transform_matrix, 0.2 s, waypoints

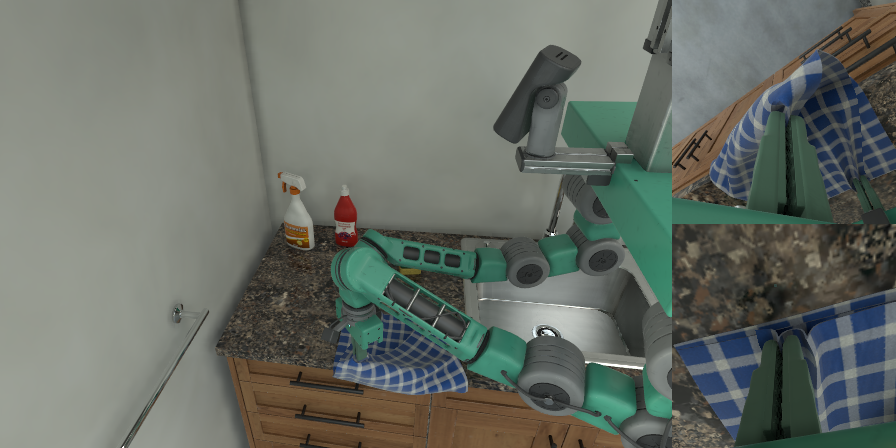R 500 -156 2, 0 0 -100, -100 1 0, 2. L 501 100 136, 0 0 -100, 64 -77 0, 2. Base. Camera 390 763 912, 18 -82 -54, -98 -19 -5
right matrix: -0.010 -1.000 0.000 0.500 -1.000 0.010 -0.004 -0.156 0.004 0.000 -1.000 0.002; gripper: 0.002
left matrix: 0.772 0.636 -0.002 0.501 0.636 -0.772 0.002 0.100 -0.001 -0.003 -1.000 0.136; gripper: 0.002
base: 0.000 0.000 0.000

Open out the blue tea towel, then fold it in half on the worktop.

right matrix: -0.011 -1.000 0.001 0.504 -1.000 0.011 -0.004 -0.157 0.004 -0.001 -1.000 0.029; gripper: 0.000
left matrix: 0.814 0.580 0.006 0.505 0.580 -0.814 -0.002 0.097 0.003 0.005 -1.000 0.152; gripper: 0.000
